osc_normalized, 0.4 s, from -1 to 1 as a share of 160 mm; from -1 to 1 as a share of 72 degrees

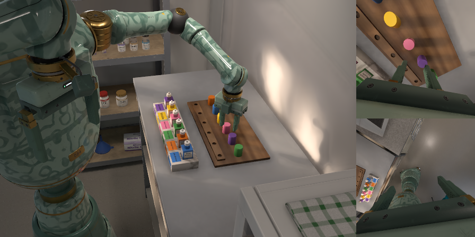R 409 -202 500, 0 0 -100, 0 -100 0, 110. L 414 486 85, 0 -1 -100, 100 -5 0, 44. Base. Camera 822 -502 879, -44 68 -59, 84 54 0

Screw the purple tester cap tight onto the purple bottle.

[0.002, -0.001, -0.001, 0.000, 0.000, 0.000, -1.00, 0.106, -0.012, -0.083, 0.003, 0.004, 0.003, 0.20, 0.000, 0.000, 0.000]
